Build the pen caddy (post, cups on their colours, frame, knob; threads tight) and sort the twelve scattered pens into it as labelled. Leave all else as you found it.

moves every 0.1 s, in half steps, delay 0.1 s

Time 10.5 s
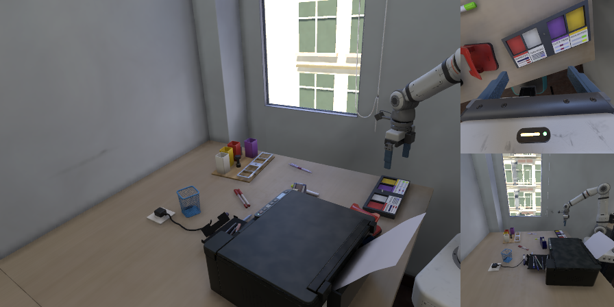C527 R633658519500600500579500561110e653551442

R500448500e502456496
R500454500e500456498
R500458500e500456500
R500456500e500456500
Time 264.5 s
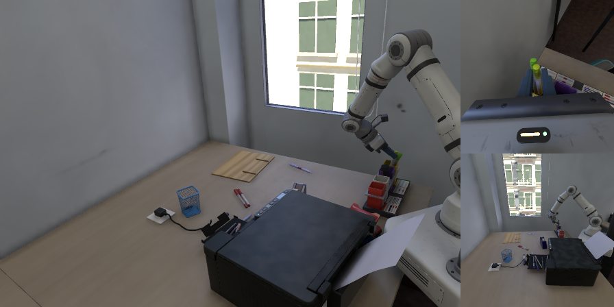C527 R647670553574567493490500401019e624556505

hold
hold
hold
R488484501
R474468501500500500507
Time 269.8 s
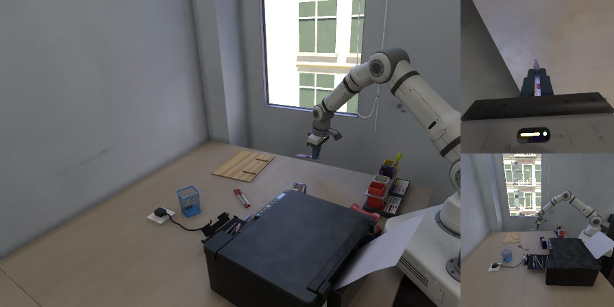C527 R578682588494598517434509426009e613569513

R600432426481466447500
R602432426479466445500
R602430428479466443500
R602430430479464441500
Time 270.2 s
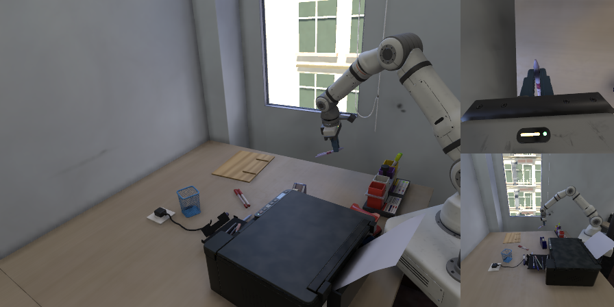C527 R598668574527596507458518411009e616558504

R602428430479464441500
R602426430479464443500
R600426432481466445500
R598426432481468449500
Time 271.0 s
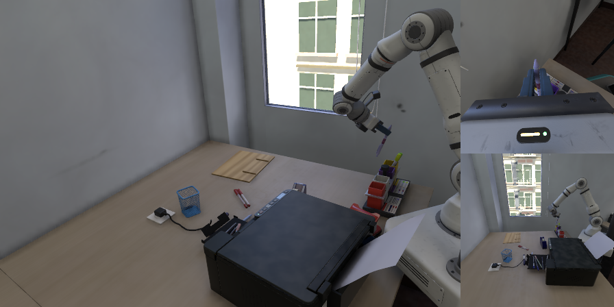C527 R638641547580559512512504401009e623541484

R519542481
R506538494
R500522498
R500508498500500500500
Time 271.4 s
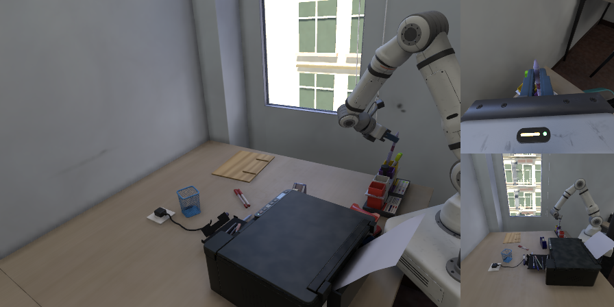C527 R641648543584553514516500401009e621542485

hold
hold
hold
R498518500
R496538500
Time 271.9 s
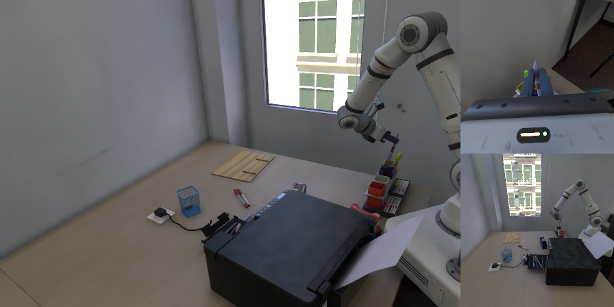C527 R641648543584553514516500401009e621543486

R494552500
R494554500
R494554498
R494554498
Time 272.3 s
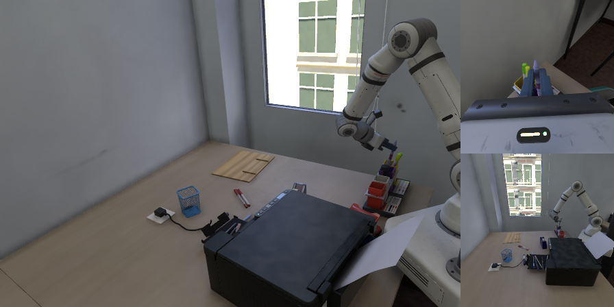C527 R640657543584553514516500401009e617548491

R496546500
R498534500500500500512
R498518500
hold
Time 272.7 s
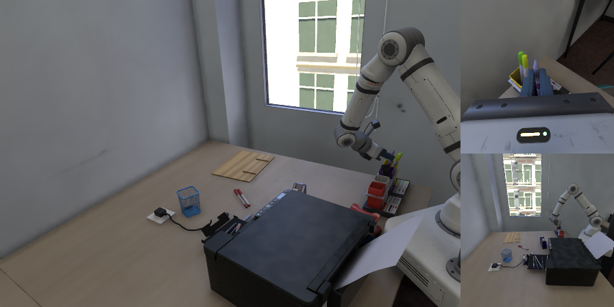C527 R639667543584553514516500401009e613553497

hold
hold
hold
R488482497
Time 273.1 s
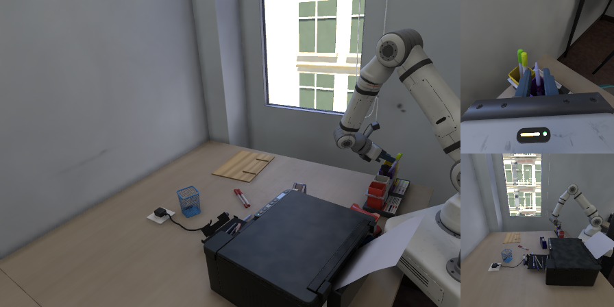C527 R639668543584553514516500401021e613554497

R474466493500500500510
R456452493498498504500
R441450489496496506500
R415458485493494514500
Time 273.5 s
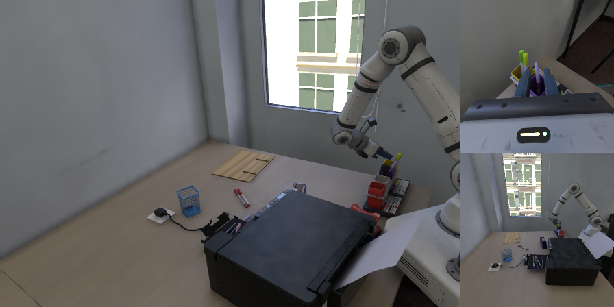C527 R634662542583554514516500401027e613551493

R389470478489490521500
R370486473485488525500
R366498472484486529500
R364506472482486531500
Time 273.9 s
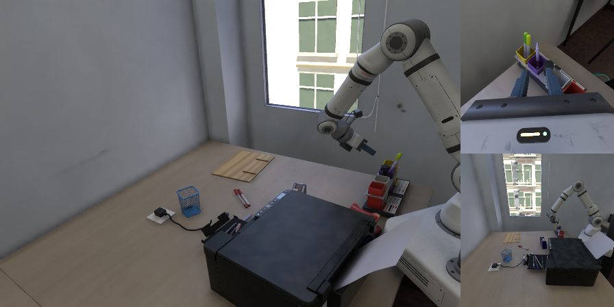C527 R614655538575565515523496403031e610546484

R364506472482486533500
R362508470480484535500
R360508470480484537500
R360506470478484537500
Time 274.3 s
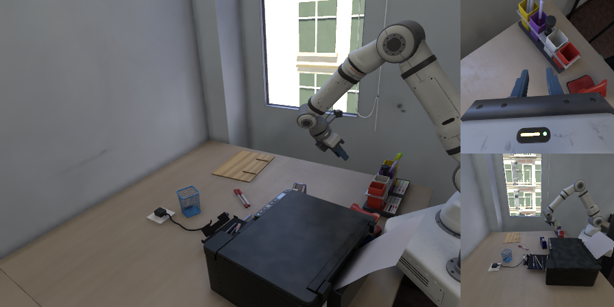C527 R586656532557581512534490407031e604546478

R360506470478482539500
R360510470478482539500
R360514470480482539500
R362522470480484539500
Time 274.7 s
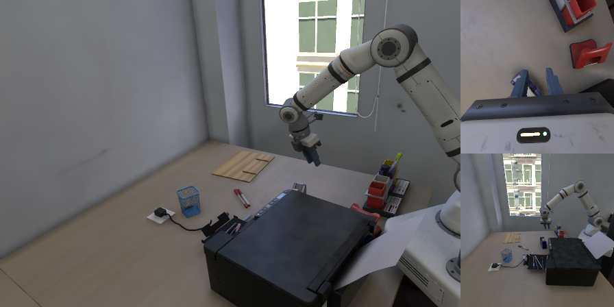C527 R558658526533594505548488413031e599549477

R364530470478484537500
R366542470480484537500
R368552469480484537500
R374560471482484535500
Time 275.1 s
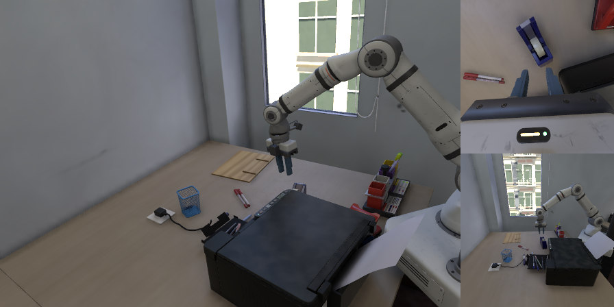C527 R530663520508599494561490421031e591556479

R380566473482486533500
R388578474484488529500
R399586478486488527500
R429588484489490523500
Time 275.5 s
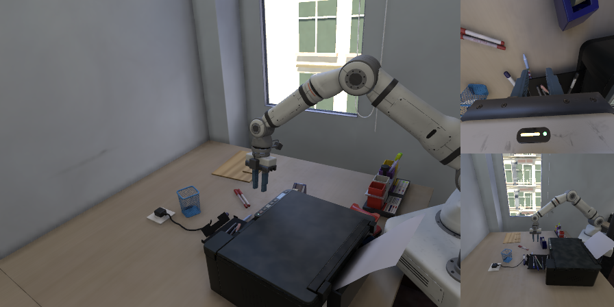C527 R506676514487597481570495429031e580569482

R457584490491494517500
R484568497
R496550500498500504500
R500524500
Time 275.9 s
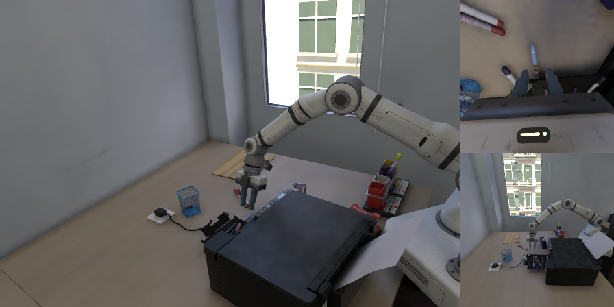C527 R495692512478594474574499432031e573582486

R502510500
hold
hold
hold
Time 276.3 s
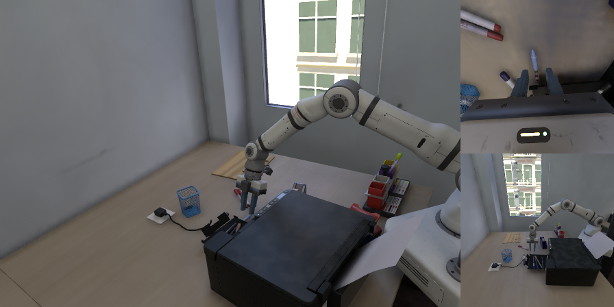C527 R495695512477594475574500432031e572584487

R496512502500496500500
R494526502500494500500
R494534502
R498530500
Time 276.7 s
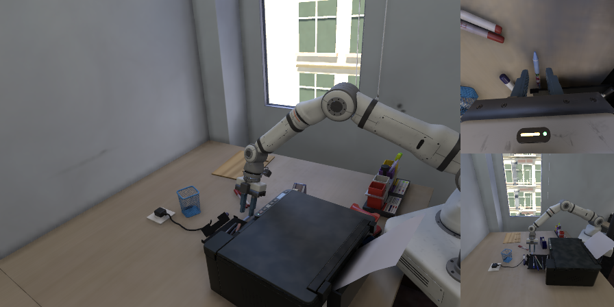C527 R495699512478594474575500434031e571587487

R500522500
R500518500
hold
R500502500
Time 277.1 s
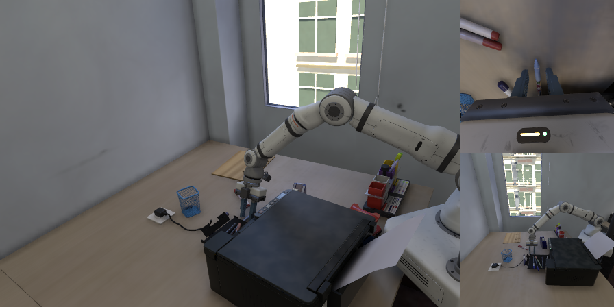C527 R494703512478594474575500434031e570590488

hold
R502500500500498500476
hold
hold
hold
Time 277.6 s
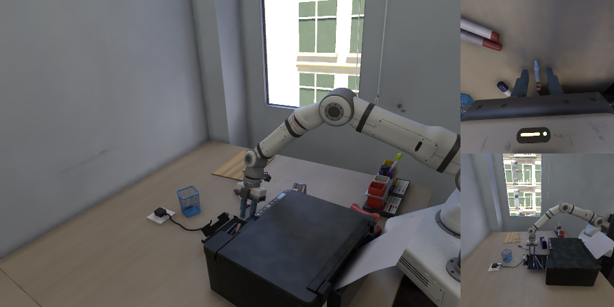C527 R494703512478594474576500435030e570591488

hold
hold
hold
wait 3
R513496515
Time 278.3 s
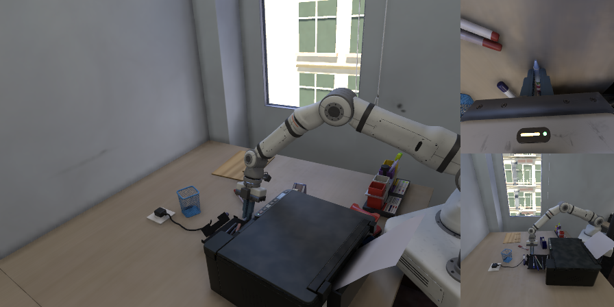C527 R494703512478594474576500435009e570591488

R528494532
R541492548
R545492550502502500500
R549488553502502498500
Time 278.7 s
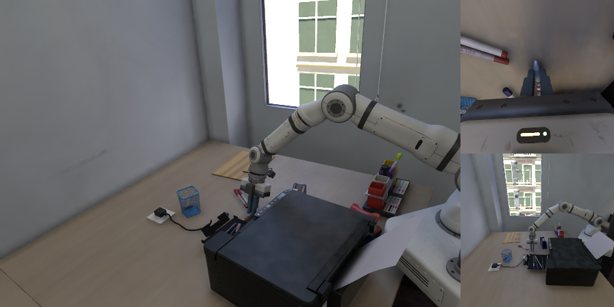C527 R500702519478594474576500435009e572589491

R557478555504504494500
R569448550507506488500
R580418537511508481500
R583396523515512475500
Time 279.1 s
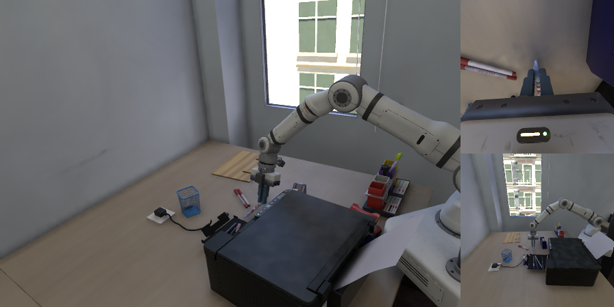C527 R513695529482596478574498432009e579583495

R581388515514514473500
R577384510516514471500
R579384510516514469500
R583386507518514467500
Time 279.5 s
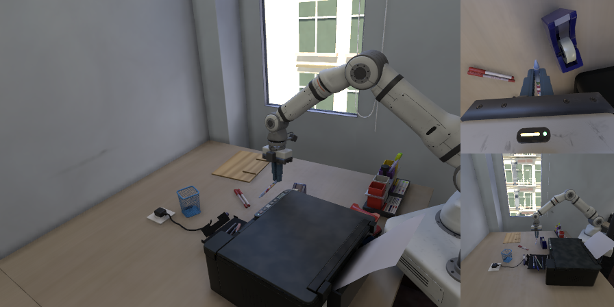C527 R529673533498599489566493425009e588565490

R587388509518516467500
R597394509518516467500
R607404510518518465500
R619420511518518463500
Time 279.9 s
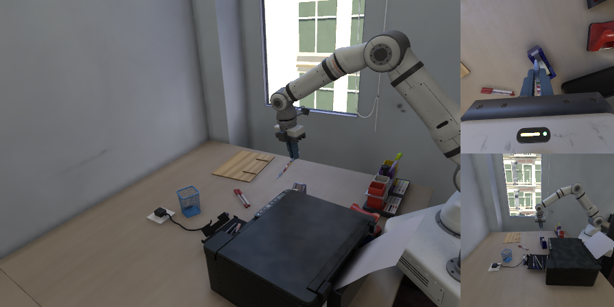C527 R547651534520598500556489418009e598552482

R629436513520518463500
R637456512520518463500
R641472512520516465500
R643486512518516465500
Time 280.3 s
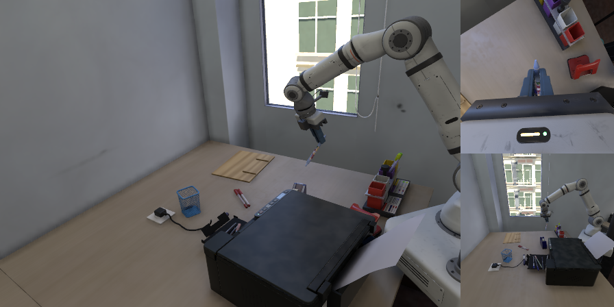C527 R573640537543590509542488410009e607544476

R645492512518516465500
R645494512518516465500
R643494512518516467500
R643494510518516469500
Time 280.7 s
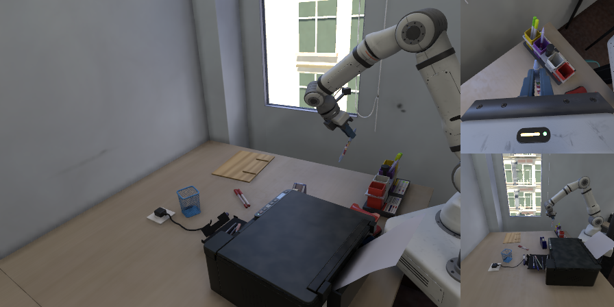C527 R602638539564576513530492405009e615540475

R641496510516514471500
R639502510514512473500
R633512508513512475500
R599536506511510481500
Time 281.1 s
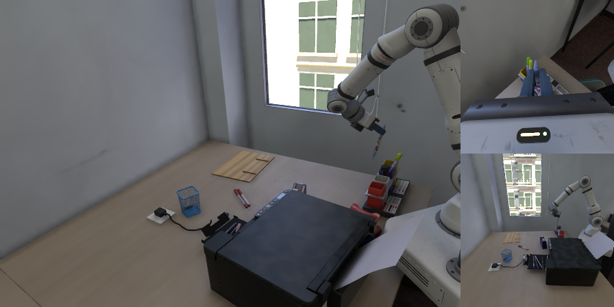C527 R630638541578561514520497402009e622538476

R558558505509506485500
R522560503
R506546500
R500524498
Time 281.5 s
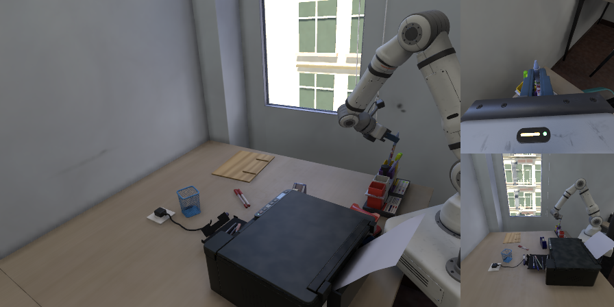C527 R641648542584553513516501401009e622542484

R498510498500500500500
R498502500
hold
hold
R498514506
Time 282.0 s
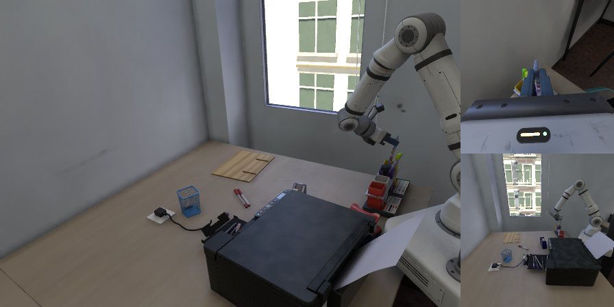C527 R641650542584553513516501401009e620543486

R494532508
R494548508
R494552502
R494556498
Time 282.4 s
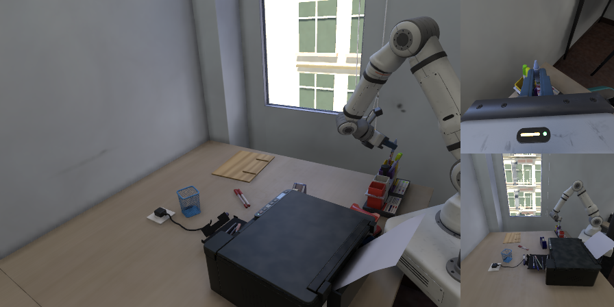C527 R640656543584553513515500401009e618547490

R494556498
R496548500
R498536500498498500511
R498518498
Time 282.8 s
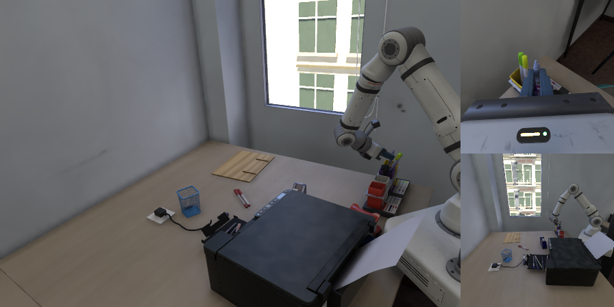C527 R639666543584553513515500401009e613553497

R498506498500500500500
hold
hold
hold
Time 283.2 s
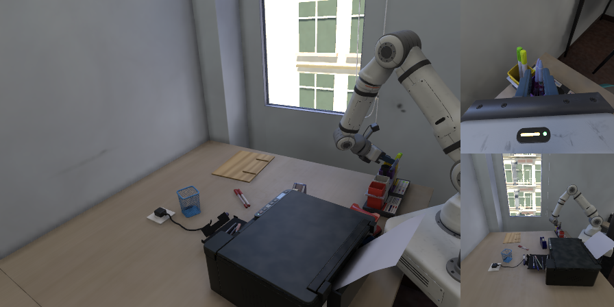C527 R639669543584553513516500401020e612555498

hold
hold
R488482499
R472466496500500500516
R454452493498498504500
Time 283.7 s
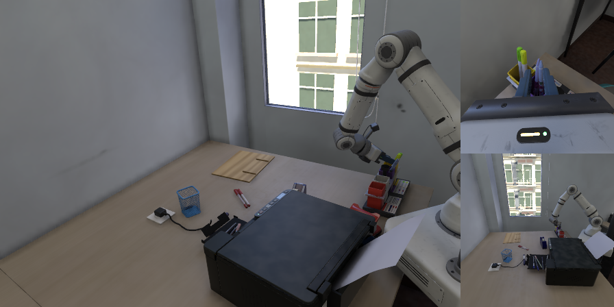C527 R638668543584553513516500401020e612554497

R437454490494496506500
R409466487491492513500
R383484483487488517500
R367502480485486523500
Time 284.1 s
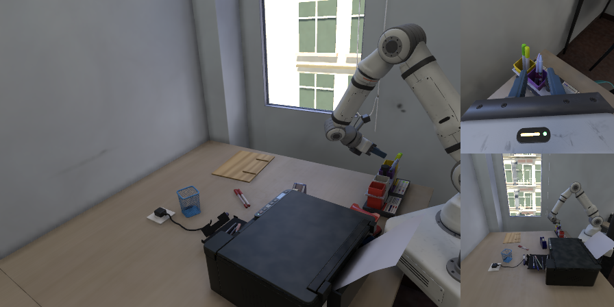C527 R626659541581557514519498402036e610550490

R365514480483484525500
R363522480482482527500
R361524480480482529500
R361526478478482531500
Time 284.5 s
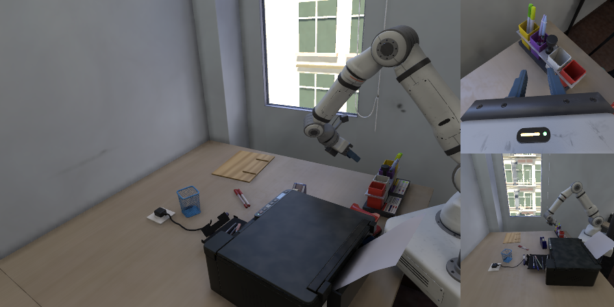C527 R598661537569571515531491405036e603550484

R361526478478480531500
R361526478478478533500
R361524478478478533500
R361524478476480533500
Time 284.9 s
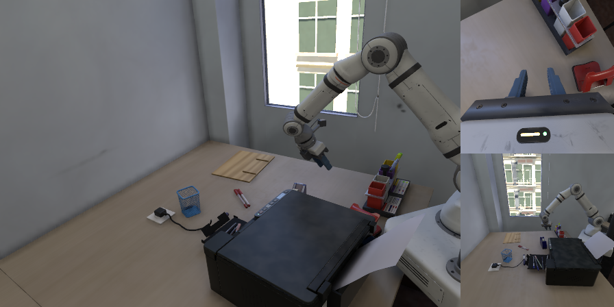C527 R570666533550586511546485412036e595554482

R359524478476480533500
R359524478476480535500
R360522476478478535500
R360522476478478535500
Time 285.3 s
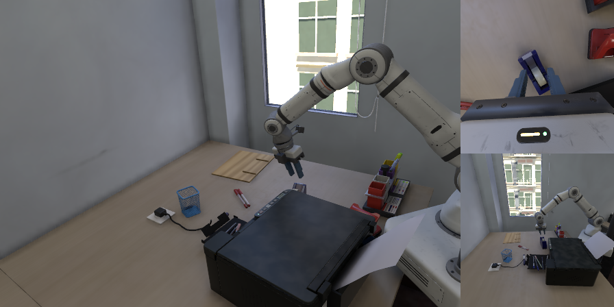C527 R542670528528596502561484423036e588561482

R358522476478480533500
R359522478478482531500
R360522476480482531500
R362522476480482529500
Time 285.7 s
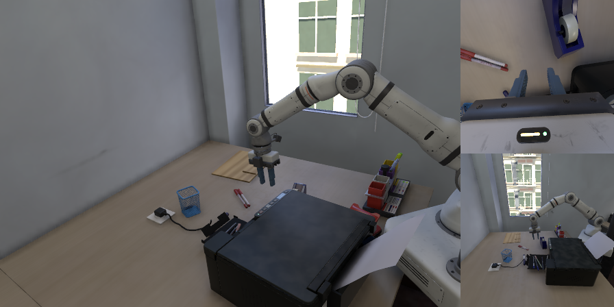C527 R513674523507599490575488434036e578572484

R364522476482482527500
R373530479483486525500
R387540482485488523500
R417556487489490517500
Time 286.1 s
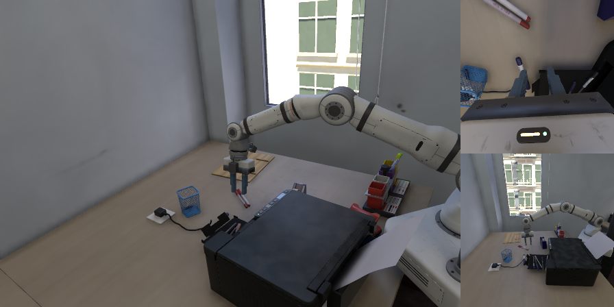C527 R486679518491597477583495445036e568592486

R445568491493492512500
R474562495
R490546501498500504500
R498524502
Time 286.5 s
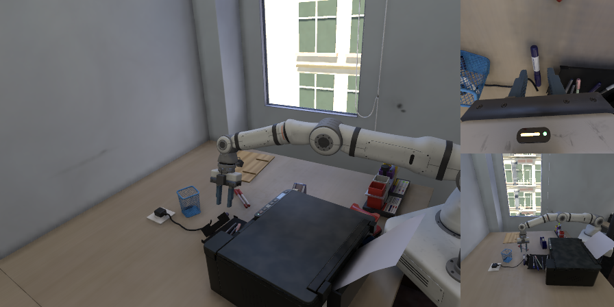C527 R474690516484594471587499450036e562615488

hold
hold
hold
hold
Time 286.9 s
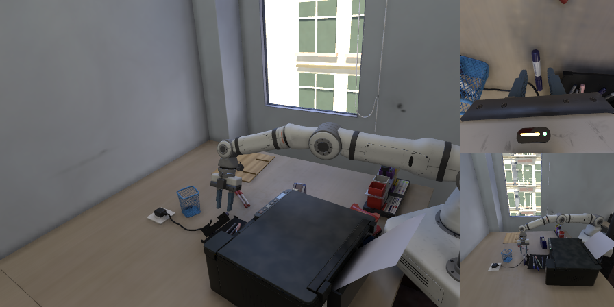C527 R473693516483594471587500450036e562617488

R500512500
R500524498
R500532498
R500528500
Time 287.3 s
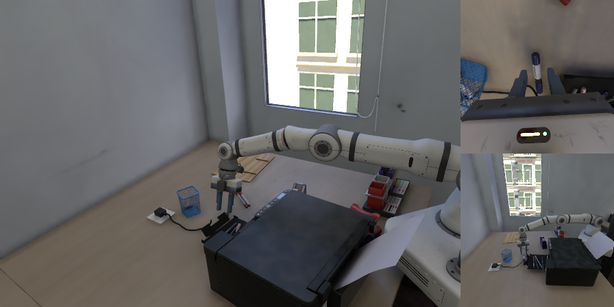C527 R473697516483594471586500450036e562619488

R500528500
R500524500
R500520500
R500514500
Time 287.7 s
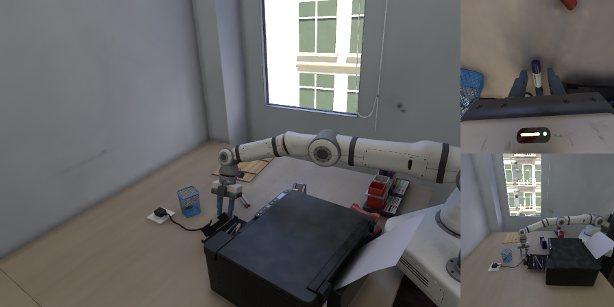C527 R473702516483594471586500450036e562623488

R500508500
hold
hold
R500498500498500500474
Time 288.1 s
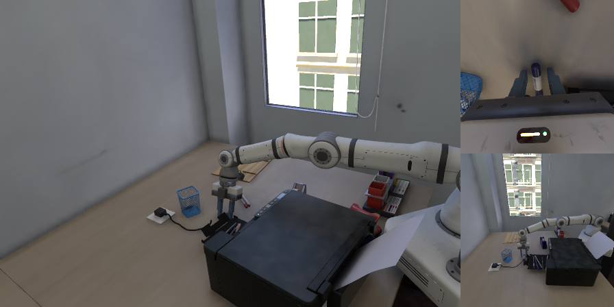C527 R473703516483594471586500450036e562625488

hold
R500500500500500500500
hold
hold
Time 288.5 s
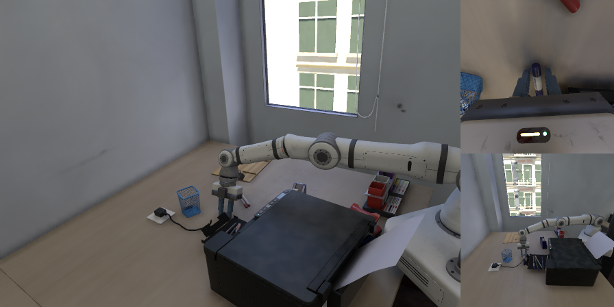C527 R473703516483594470586500450022e562626488

hold
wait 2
R511496519
R522494537
R531490552
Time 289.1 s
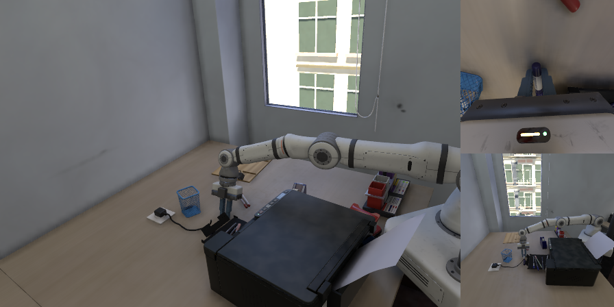C527 R474703517483594470587500450015e562626489

R533488554
R533486558
R537482560502502498500
R549466555506504494500
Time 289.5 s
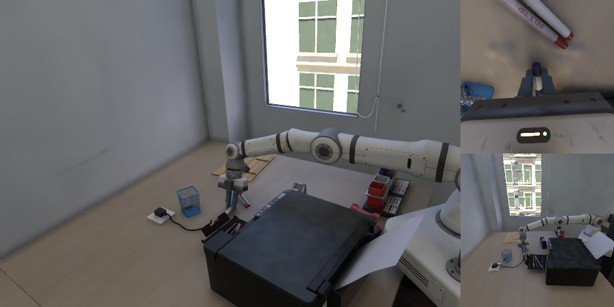C527 R480701528483594470586500450015e565625495

R561442549509508487500
R572414528513510483500
R577402508515512479500
R578390494515514477500
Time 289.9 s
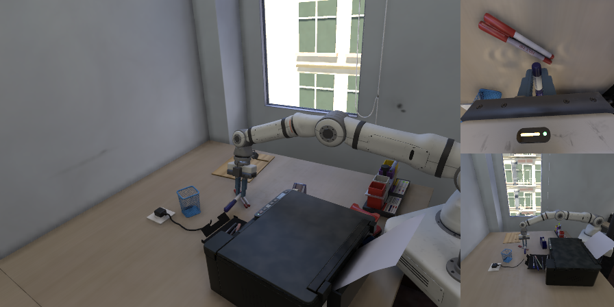C527 R492691538488596476584497446015e570608498

R579386487516516473500
R580386489518518471500
R581388487518518471500
R585392487520520471500
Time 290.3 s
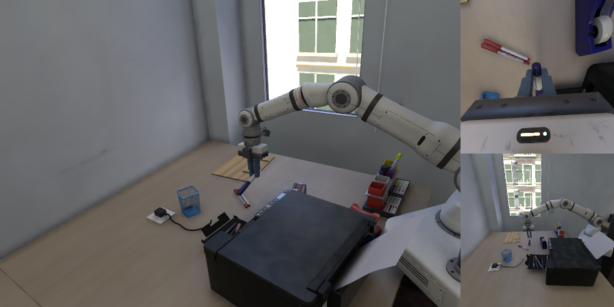C527 R508669536503599488576490436015e577580491

R593398485520520469500
R603408482520520467500
R615420479520520467500
R625436479522520467500
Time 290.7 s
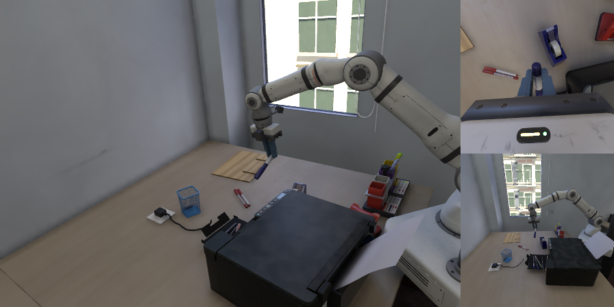C527 R526648533522598500564485425015e586562482

R633452476522520467500
R637472476522522467500
R639484476522522467500
R639492474522520467500
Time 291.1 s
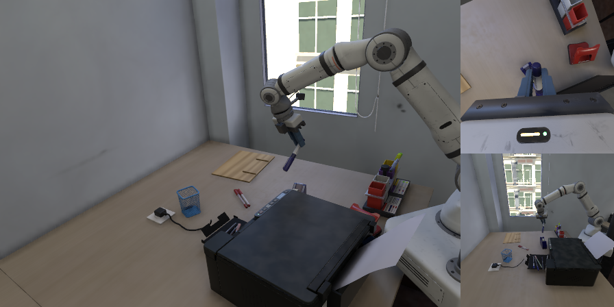C527 R552638529544589510550485414015e597549474

R639494472520520469500
R639496472520520471500
R639494474518518471500
R637494472518518471500
